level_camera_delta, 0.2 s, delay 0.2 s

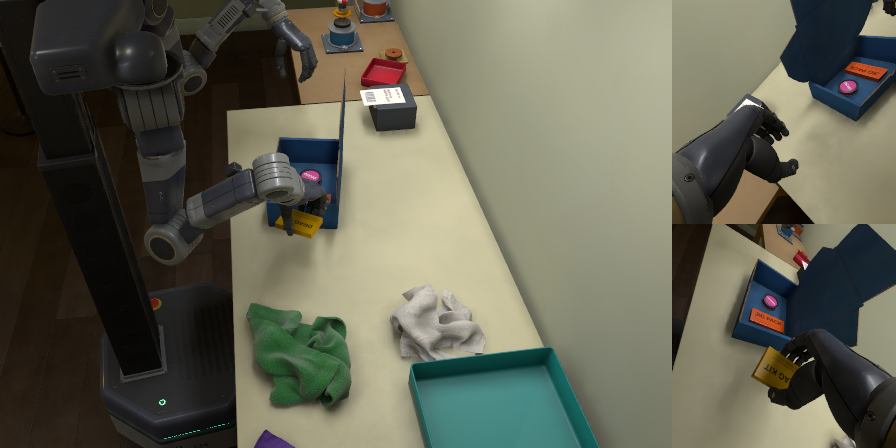R -78 923 976, 0 100 -1, 38 0 92, 50, tips 15 13 124, 21 79 125, 4 78 125, -13 78 121, -28 75 109. L -112 883 1490, -8 98 -19, -92 0 39, 40, tips 15 -20 124, 21 -74 125, 4 -75 125, -12 -75 122, -28 -77 109. Base. Camera 1034, 0 69 72, 100 0 0

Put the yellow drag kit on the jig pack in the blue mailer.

R505501601500476500485t500514498i500492499m500494499r500498500l500500500 L500500500500500500499t500500500i500500500m500500500r500500500 B500500500
